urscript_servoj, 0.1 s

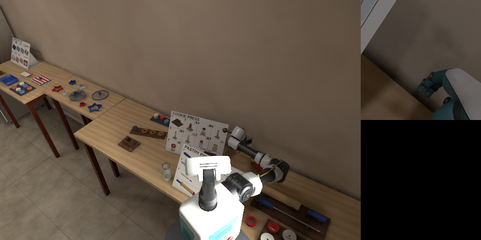R joints -6 67 99 31 -83 78, 374 -618 130, -8 0 -100, 37 -93 -3, 75, tips 15 1 124, 24 92 125, 6 92 125, -10 40 66, -21 39 60. Torso joints 441. Base. Camera -415 333 1380, 65 -40 -64, -56 -82 -6
servoj([-0.1096, 1.1740, 1.7229, 0.5394, -1.4545, 1.3639])
rq_move(55)
set_thumb([0.015, 0.001, 0.124])
set_index([0.024, 0.092, 0.125])
set_middle([0.006, 0.092, 0.125])
set_ring([-0.010, 0.040, 0.066])
set_little([-0.021, 0.039, 0.060])
set_torso([0.441])
set_base([0.000, 0.000, 0.0000])

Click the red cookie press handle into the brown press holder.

servoj([-0.1974, 1.2236, 1.7060, 0.5597, -1.4912, 1.5301])
rq_move(56)
set_thumb([0.015, 0.002, 0.124])
set_base([0.000, 0.000, 0.0004])
